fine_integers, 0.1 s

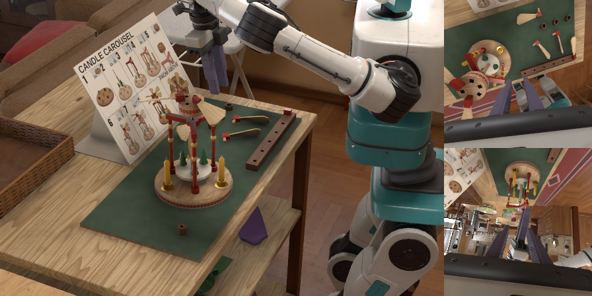R 463 -100 355, 19 87 -47, -97 23 3, 44. L 460 32 261, -17 -7 -98, -35 -93 13, 29. Base. Camera 119 1633 1109, 17 -83 -53, -98 -20 0
46347,-9973,35524,-13315,17124,8418,4367,46003,3180,26062,29805,-5535,-2299,2884,0,0,0

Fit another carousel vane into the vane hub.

44350,-10304,35966,-11498,19492,9777,4367,44910,-269,22248,29221,-3303,-2005,2884,0,0,0
